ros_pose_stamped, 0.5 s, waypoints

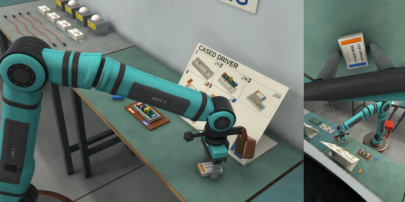R 423 -588 21, 0 0 -100, 74 67 0, 66. Camera -336 -790 823, 71 40 -58, 50 -86 1
pose: {position: {x: 0.4231, y: -0.5876, z: 0.0208}, orientation: {x: 0.407, y: 0.914, z: -0.001, w: 0.000}}
gripper: {position: 0.0660}

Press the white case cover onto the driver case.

pose: {position: {x: 0.4232, y: -0.5876, z: 0.0200}, orientation: {x: 0.413, y: 0.911, z: 0.000, w: -0.001}}
gripper: {position: 0.0305}
